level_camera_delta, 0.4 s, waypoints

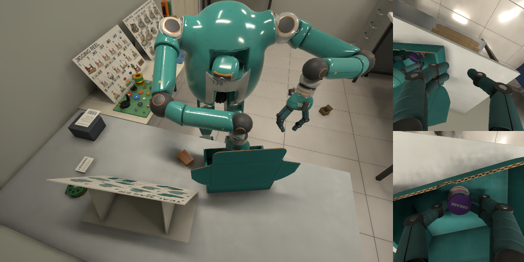R 134 753 458, 0 100 0, 99 0 -17, 35, tips 0 -26 145, 12 26 146, -12 27 146. L 341 623 527, -12 97 -22, 99 13 1, 34, tips 0 26 145, 12 -25 147, -12 -25 146. Base. Camera 1580, -3 77 64, 100 4 0

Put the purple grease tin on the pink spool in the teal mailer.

R499505499500500500486t500505499i500496499m500496499 L500500500500500500499t500500500i500500500m500499500 B500500500
